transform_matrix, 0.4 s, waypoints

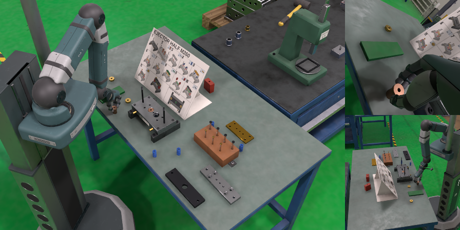R 87 381 40, 0 0 -100, 11 99 0, 23, tips 15 26 125, 24 64 125, 7 63 126. Base. Camera 809 -815 1411, -23 65 -72, 95 32 -1
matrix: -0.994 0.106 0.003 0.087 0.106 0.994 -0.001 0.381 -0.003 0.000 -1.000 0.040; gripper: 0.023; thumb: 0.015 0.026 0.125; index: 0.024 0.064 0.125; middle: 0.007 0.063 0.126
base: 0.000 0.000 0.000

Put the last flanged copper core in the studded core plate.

matrix: -0.994 0.105 0.001 0.087 0.105 0.994 -0.001 0.381 -0.001 -0.001 -1.000 0.045; gripper: 0.005; thumb: 0.016 0.039 0.121; index: 0.023 0.057 0.124; middle: 0.006 0.060 0.124
